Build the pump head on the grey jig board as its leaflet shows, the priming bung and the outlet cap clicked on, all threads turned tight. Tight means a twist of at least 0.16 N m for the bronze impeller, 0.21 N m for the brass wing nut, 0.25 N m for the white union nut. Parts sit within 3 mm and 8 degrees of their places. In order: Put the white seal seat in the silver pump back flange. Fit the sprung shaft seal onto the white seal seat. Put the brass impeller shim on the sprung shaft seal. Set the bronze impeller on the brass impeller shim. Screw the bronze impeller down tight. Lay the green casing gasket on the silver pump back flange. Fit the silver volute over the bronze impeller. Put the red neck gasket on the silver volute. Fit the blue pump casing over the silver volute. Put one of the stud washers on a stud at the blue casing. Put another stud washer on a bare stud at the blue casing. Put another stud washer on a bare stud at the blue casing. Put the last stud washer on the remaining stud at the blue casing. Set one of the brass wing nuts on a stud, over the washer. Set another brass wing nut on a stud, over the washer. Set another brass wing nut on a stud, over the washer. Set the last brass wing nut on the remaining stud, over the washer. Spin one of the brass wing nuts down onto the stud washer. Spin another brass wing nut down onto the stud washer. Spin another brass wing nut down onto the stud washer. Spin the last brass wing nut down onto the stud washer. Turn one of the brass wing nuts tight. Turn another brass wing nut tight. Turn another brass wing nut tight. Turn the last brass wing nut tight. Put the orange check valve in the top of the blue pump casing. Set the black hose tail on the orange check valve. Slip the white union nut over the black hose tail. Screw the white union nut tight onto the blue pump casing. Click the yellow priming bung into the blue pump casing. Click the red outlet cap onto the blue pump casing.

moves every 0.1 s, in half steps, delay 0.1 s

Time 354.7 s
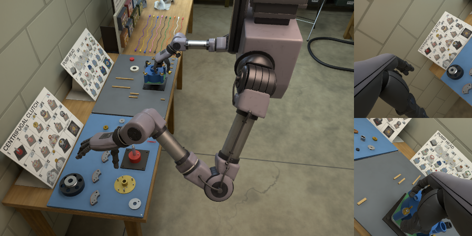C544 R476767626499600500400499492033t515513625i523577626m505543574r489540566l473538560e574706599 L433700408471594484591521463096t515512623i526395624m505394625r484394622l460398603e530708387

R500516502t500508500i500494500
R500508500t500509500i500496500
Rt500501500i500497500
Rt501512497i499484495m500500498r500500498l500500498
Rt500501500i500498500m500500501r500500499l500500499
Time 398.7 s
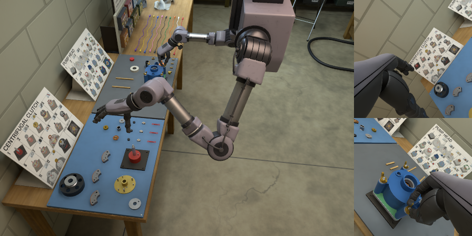C544 R479769648500600499402500479000t508538623i521557625m505545563r488543556l472540551e578712631 L439700448471594484591521463096t515512623i526395624m505394625r484394622l460398603e536708427

R497466528498502500500t501497500i500503500m500500501
R494482548498522500500t503492501i500507501m500499505r500498505l500499504
R492510572500540500500t505492501i501507500m500500506r500499505
R490534595502554500500m500500506r500500506l500499504
R489544600502560500500t503497501i500502500m500500506r500499505l500499504
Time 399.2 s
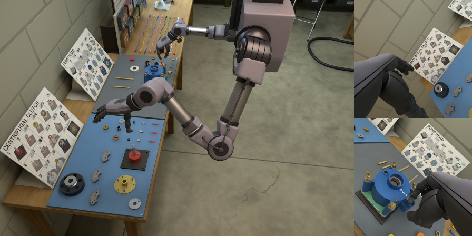C544 R477765659500600499400500491006t511531624i522562625m505544567r488541560l472539554e577709635 L439700448471594484591521463096t515512623i526395624m505394625r484394622l460398603e536708427

R488548604502562499500m500499505r500499505l500499504
R486546602502560499500r500499503l500499504
R487542592504554501500t501500500l500499502
R491534568504542501500
R495522542502528499500
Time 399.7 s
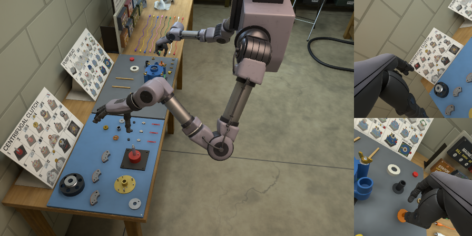C544 R474777688500600499412500547010t515528624i522564625m505543574r489540566l473538559e558708632 L439700448471594484591521463096t515512623i526395624m505394625r484394622l460398603e536708427

R497512520502514499500
R499504506
hold
hold
R500516498
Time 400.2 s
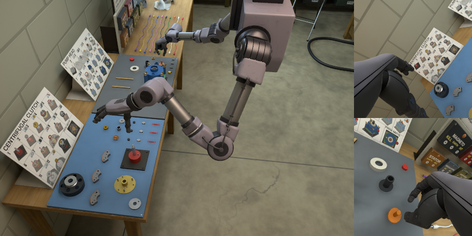C544 R473779692500600500416500555010t515528624i522564625m505543574r489540566l473538559e555708631 L439700448471594484591521463096t515512623i526395624m505394625r484394622l460398603e536708427

R500536498
R500552498
R498554501
R500540502
R498522500
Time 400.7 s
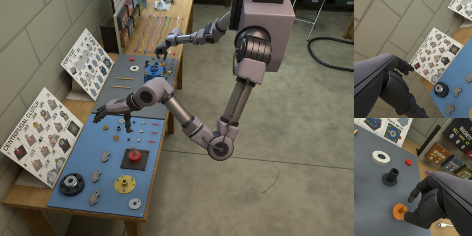C544 R474789692500600500416500555010t515528624i522564625m505543574r489540566l473538559e546706628 L439700448471594484591521463096t515512623i526395624m505394625r484394622l460398603e536708427

R502510500
R500502500
hold
hold
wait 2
Rt500504500i500497500
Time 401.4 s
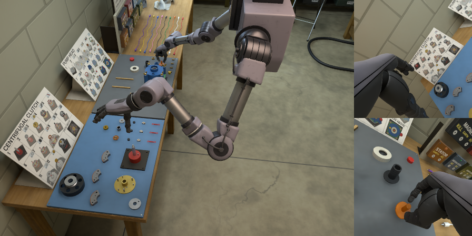C544 R474792692500600500416500555010t515528624i522564625m505543574r489540566l473538559e542704628 L439700448471594484591521463096t515512623i526395624m505394625r484394622l460398603e536708427

Rt500505500i500496500
Rt500505500i500496500
Rt500505500i500496500
Rt500504500i500496500
Rt500505500i500495500
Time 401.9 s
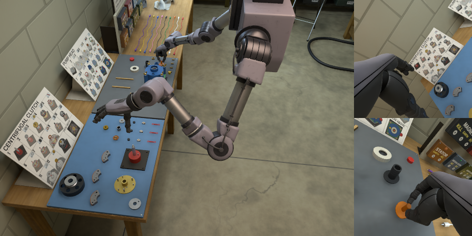C544 R473792692500600500416500555001t515535625i522559626m505543574r489540566l473538559e542704628 L439700448471594484591521463096t515512623i526395624m505394625r484394622l460398603e536708427

Rt500501500i500499500
Rt501506498i500494498m500500499r500500499l500500499
Rt501512495i499489495m500500497r500500497l500500497
Rt502514494i499487494
Rt502513495m500500497r500500497l500500498
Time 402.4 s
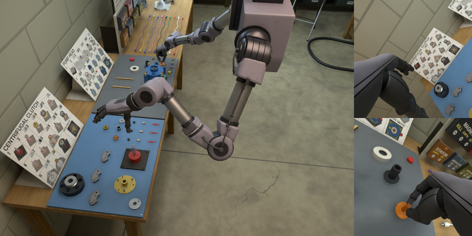C544 R474792692500600500416500555000t514537624i521557625m505543572r489540564l473538557e542704628 L439700448471594484591521463096t515512623i526395624m505394625r484394622l460398603e536708427

Rt504513496i499487495m500500497r500500497l500500498
Rt503508498i499491497m500500497l500500498
Rt504505499i500495498m500500497r500500497l500500498
Rm500500497l500501498
R500498500r500501498
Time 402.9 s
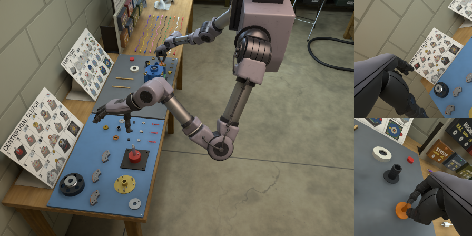C544 R474792692500600500416500555000t514537624i521557625m505543567r489540559l473538554e542704628 L439700448471594484591521463096t515512623i526395624m505394625r484394622l460398603e536708427

R500494500m500501498
R500480500
R502456500
R502432499
R500412494t501507498i500493498r500501500l500501499
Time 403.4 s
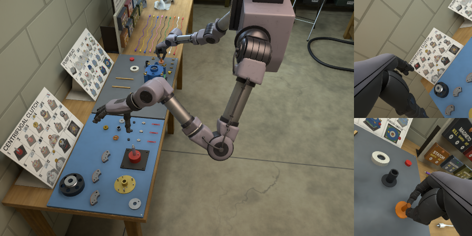C544 R474785692500600501416500555000t515537624i521558625m505544565r488541558l473539553e549707629 L439700448471594484591521463096t515512623i526395624m505394625r484394622l460398603e536708427

R496410476500494500500t501508498i499492498r500501499
R490424452500488500500t501510497i499490497m500500499l500501499
R486446426498482500500t502511497i499489496r500501499l500501499
R482460402498476501500t503512496i499487495m500501498r500501499
R478468391498472500500t503513495i499486494
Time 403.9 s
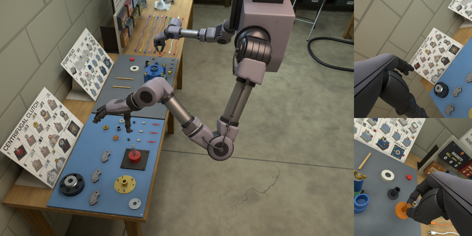C544 R471765679500600501411499546000t514538624i521557625m505544564r488543557l472540552e564710632 L439700448471594484591521463096t515512623i526395624m505394625r484394622l460398603e536708427

R479474389498472500500r500500499l500500499
R476472391498472500500
R479472389498472500500t504513496i499487495
R480478400498476500500
R484494419498480500500
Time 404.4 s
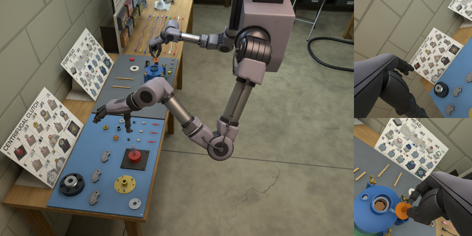C544 R466757650500600501403499523000t513538624i521556625m505545563r488543556l472540551e567716621 L439700448471594484591521463096t515512623i526395624m505394625r484394622l460398603e536708427

R488506443498484500500t504511497i499489496
R493514471t504506498i499493497
R496514491t504505499i500494498m500499501r500500501l500500501
hold
Rm500499502r500499501
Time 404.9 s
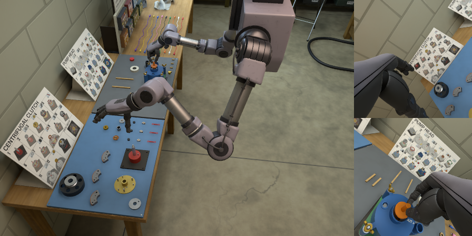C544 R464759640500600500401500514000t515537624i521557625m505545563r488543556l472540551e564720613 L439700448471594484591521463096t515512623i526395624m505394625r484394622l460398603e536708427

Rt501506498r500499501l500499501
hold
R501500502500500502500
R502502507499500504500
R502506507
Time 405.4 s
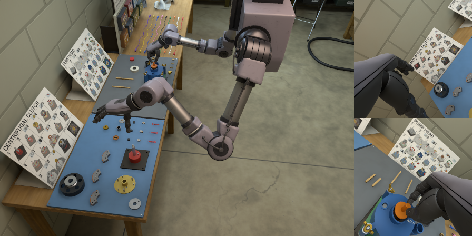C544 R464759640498600500401498514000t515537624i521557625m505544565r488542557l472539552e565720614 L439700448471594484591521463096t515512623i526395624m505394625r484394622l460398603e536708427

R501508504500500502500
R500510502
R502512500
R500512500
R500512500
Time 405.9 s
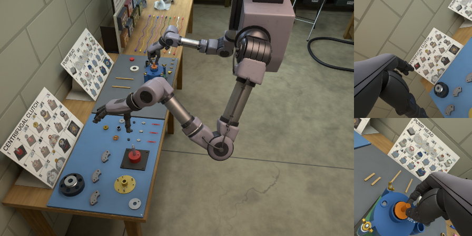C544 R464762641498600500401498514000t515537624i521557625m505544565r488542557l472539552e566720614 L439700448471594484591521463096t515512623i526395624m505394625r484394622l460398603e536708427

R500510500
R500510500
R500512500
R498510500
R500510500
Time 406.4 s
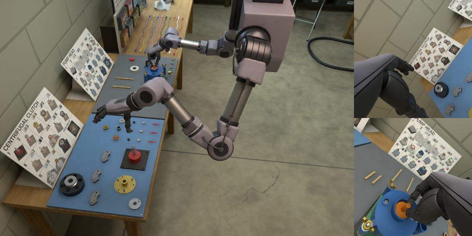C544 R464765641498600500401498514000t515537624i521557625m505544565r488542557l472539552e566720613 L439700448471594484591521463096t515512623i526395624m505394625r484394622l460398603e536708427

R500510500
hold
R500500500
Rt502508498i499493498
Ri499493497
Rm500501499l500501499
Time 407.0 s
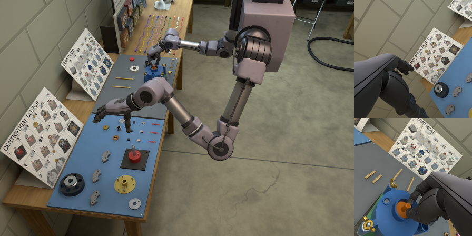C544 R464766641498600500401498514000t515537624i521557625m505544565r488542557l472539552e566720613 L439700448471594484591521463096t515512623i526395624m505394625r484394622l460398603e536708427

Rr500501499
hold
Rt502507498
Rt501503499i500497499
Rt500499500i500501500r500499501
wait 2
Rt500499500i500501500
Rt500498500i500502500
Rt500494500i500505500m500500501r500500501l500499501
Rt500494500m500499505r500499504l500499504
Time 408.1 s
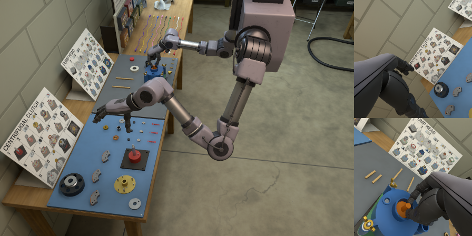C544 R464766641498600500401498514003t515534624i522560625m505545564r488542557l472540551e566720613 L439700448471594484591521463096t515512623i526395624m505394625r484394622l460398603e536708427

Rm500498507r500499505l500499504
Rm500499507r500499505l500499505
Ri500501500m500500505r500499504l500499504
Rm500500503r500499503l500499503
R500498500l500499502
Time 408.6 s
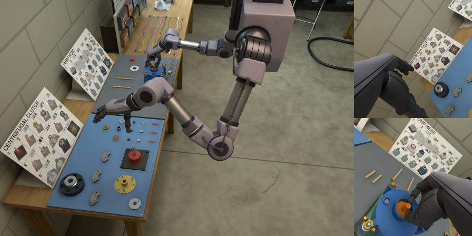C544 R464766641498600500401498514009t514529624i522564625m505544573r489540564l473538558e566720613 L439700448471594484591521463096t515512623i526395624m505394625r484394622l460398603e536708427

R500494500m500500501r500500501
R500482500
R500468500
R500464500
R500468500
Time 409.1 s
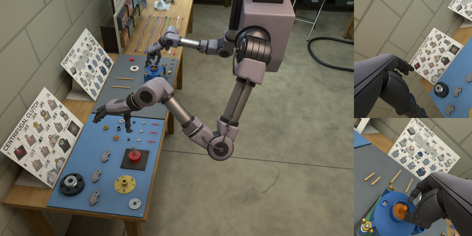C544 R464761641497600500401498514010t514529624i522564625m505544574r489540566l473537559e566720614 L439700448471594484591521463096t515512623i526395624m505394625r484394622l460398603e536708427

R500478500
hold
hold
hold
B499499502
B496495506
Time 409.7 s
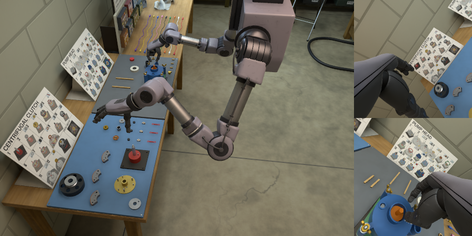C544 R464758641498600500401498514010t514529624i522564625m505544574r489540566l473537559e566719615 L439700448471594484591521463096t515512623i526395624m505394625r484394622l460398603e536708427

B493491511
B489486518
B486481524
B483476529
B479471535
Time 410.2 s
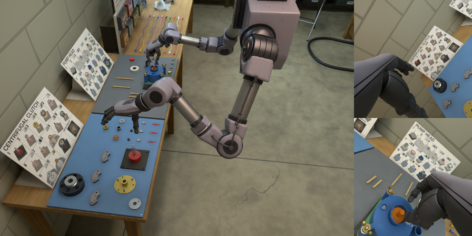C544 R463758640498600500400498509010t514529624i522564625m505544574r489540566l473537559e566719619 L448700446472594482592521468096t515512623i526395624m505394625r484394622l460398603e546708430

B477468540
B474464545
B471460550
B470457553
B467452558
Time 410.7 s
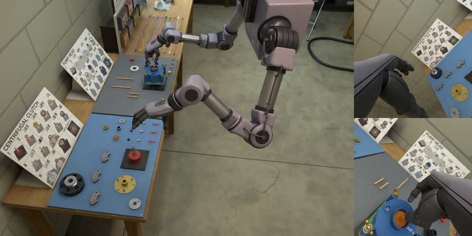C544 R462758637498600499400498493010t514529624i522564625m505544574r489540566l473537559e567719633 L477700443475594478596521483096t515512623i526395624m505394625r484394622l460398603e577708443

B466451560
B463447564
B463446566
B462443569
B460441572
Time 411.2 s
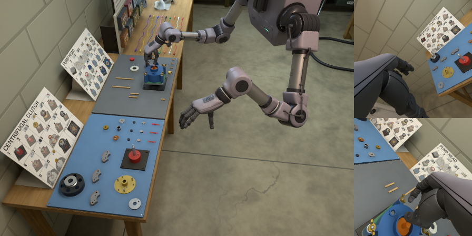C544 R460758631498600499405498467010t514529624i522564625m505544574r489540566l473537559e562719657 L526700448482594473597521508096t515512623i526395624m505394625r484394622l460398603e626708477

B459440574
B458439574
B459439573
B459439574
B460441572
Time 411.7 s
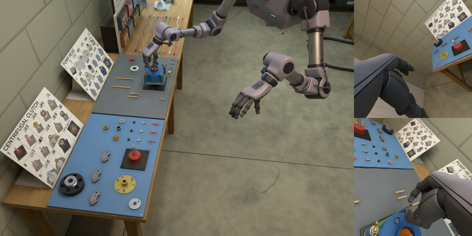C544 R460758626498600498417498445010t514529624i522564625m505544574r489540566l473537559e553719674 L569700465489594469592521533096t515512623i526395624m505394625r484394622l460398603e656708514

B460441572
B461443569
B461443569
B463446566
B464448564
